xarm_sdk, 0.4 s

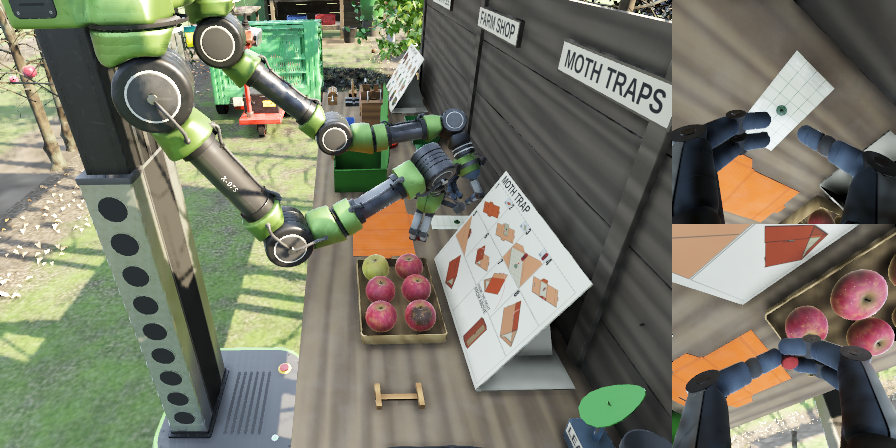R 575 -13 109, -13 1 -99, -42 -90 5, 2, tips 0 -10 128, 12 4 129, -12 14 131. L 739 228 71, 2 -3 -100, 53 -84 4, 26, tips 0 22 129, 12 -21 131, -12 -21 131. Base. Camera 393 -934 732, -3 85 -53, 100 1 -3
right.set_servo_cartesian([575.5, -13.4, 109.3, 177.1, 6.9, -25.4])
right.set_gripper_position(11)
right.move_thumb(0.0, -9.7, 128.5)
right.move_index(11.5, 3.7, 129.0)
right.move_middle(-11.5, 14.4, 130.9)
left.set_servo_cartesian([739.4, 227.7, 71.3, 177.7, -0.2, 32.3])
left.set_gripper_position(174)
left.move_thumb(0.0, 22.0, 129.4)
left.move_index(11.5, -21.0, 130.6)
left.move_middle(-11.5, -21.0, 130.5)
base.move(0.0, 0.0, 0.0)

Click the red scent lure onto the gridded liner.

right.set_servo_cartesian([575.5, -13.3, 109.3, 177.2, 6.8, -25.5])
right.set_gripper_position(0)
right.move_thumb(0.0, -6.6, 126.6)
right.move_index(11.5, 4.3, 129.4)
right.move_middle(-11.5, 6.4, 125.9)
left.set_servo_cartesian([731.5, 222.7, 11.7, 177.8, -0.2, 32.3])
left.set_gripper_position(172)
left.move_thumb(0.0, 21.8, 130.0)
left.move_index(11.5, -20.5, 130.8)
left.move_middle(-11.5, -21.1, 130.4)
base.move(-0.2, 0.2, 0.0)
